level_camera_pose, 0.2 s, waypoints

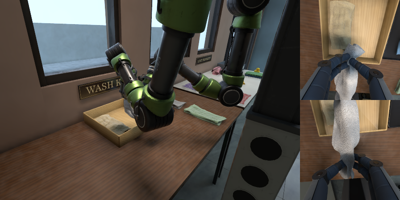R 13 340 699, -2 100 1, 66 0 76, 5, tips 0 -13 145, 12 10 147, -12 8 148. L -97 340 794, -2 100 1, 66 0 75, 0, tips 0 6 145, 12 -9 148, -12 -10 147. Base. Camera 546, 2 41 91, 100 -4 0
R503585425498600501566500576005t500500500i500500500m500500500 L476585448498600501566500575000t500500500i500500500m500500500 B500500500

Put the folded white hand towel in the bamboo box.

R513586417498600501566500576000t500517492i500485493m500484492 L486586441498600502566500575000t500483491i500516493m500515494
